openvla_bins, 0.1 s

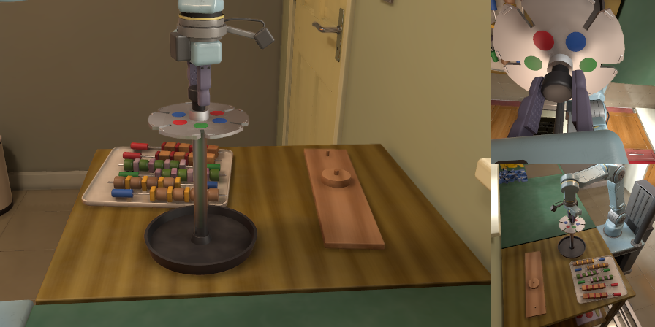R -64 -100 785, -2 91 42, 41 39 -82, 31. Base. Camera 510, 2 -91 -42

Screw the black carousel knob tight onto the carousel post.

128 128 128 128 128 128 89 128 128 128
